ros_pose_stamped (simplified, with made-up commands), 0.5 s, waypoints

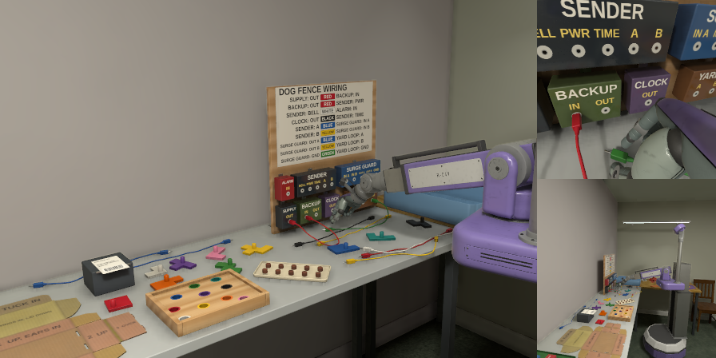R 719 -161 57, 41 38 -83, 64 -76 -3, 7, tips 15 29 122, 15 66 123, 7 36 87, -8 31 78, -18 32 70. Base. Camera -271 1321 626, 64 -73 -22, -75 -66 -3
pose: {position: {x: 0.7190, y: -0.1606, z: 0.0567}, orientation: {x: -0.900, y: -0.324, z: -0.269, w: 0.112}}
gripper: {position: 0.0068}
thumb: {thumb_x: 0.0152, thumb_y: 0.0295, thumb_z: 0.1218}
index: {index_x: 0.0153, index_y: 0.0662, index_z: 0.1227}
middle: {middle_x: 0.0065, middle_y: 0.0364, middle_z: 0.0866}
ring: {ring_x: -0.0082, ring_y: 0.0310, ring_z: 0.0783}
little: {little_x: -0.0183, little_y: 0.0321, little_z: 0.0703}
base: {forward: 0.0000, left: 0.0000, turn_left: 0.000}

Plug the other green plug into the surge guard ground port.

pose: {position: {x: 0.7372, y: -0.1720, z: 0.0228}, orientation: {x: -0.900, y: -0.324, z: -0.269, w: 0.112}}
thumb: {thumb_x: 0.0150, thumb_y: 0.0293, thumb_z: 0.1218}
index: {index_x: 0.0156, index_y: 0.0667, index_z: 0.1227}
ring: {ring_x: -0.0082, ring_y: 0.0310, ring_z: 0.0781}
little: {little_x: -0.0177, little_y: 0.0325, little_z: 0.0706}
